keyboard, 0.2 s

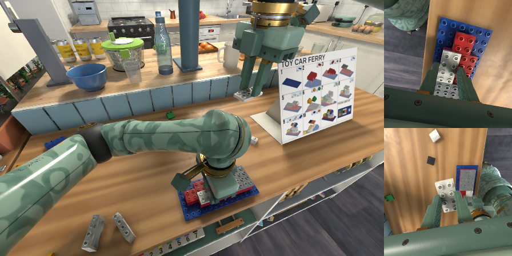R 134 164 319, -1 100 0, 53 0 -85, 24. L 49 389 182, -1 100 0, -33 0 94, 32. Base. Head 10 42. Camera 436, 0 67 74, 100 0 0

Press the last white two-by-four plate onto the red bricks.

R> a6 r4 s7 x24 L> a15 r24 w13 q6 z16
